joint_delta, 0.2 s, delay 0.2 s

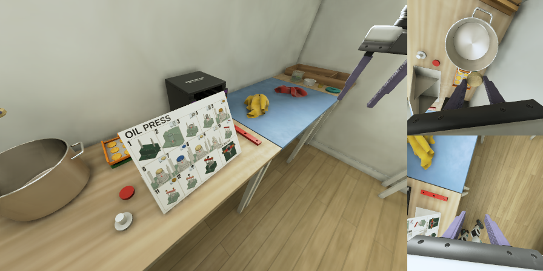R joints 120 46 -100 51 -82 112 -133, 526 -450 318, 0 0 -100, -68 -74 0, 58. L joints 128 76 -97 68 -82 104 -29, 459 561 319, 31 -14 -94, 41 91 0, 49. Torso joints 404. Base. Head 0 41. Camera 154 0 501, 75 0 -66, 0 -100 0

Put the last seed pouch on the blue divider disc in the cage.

R501502500503500499501500 L500499500501499501501498 B500500635
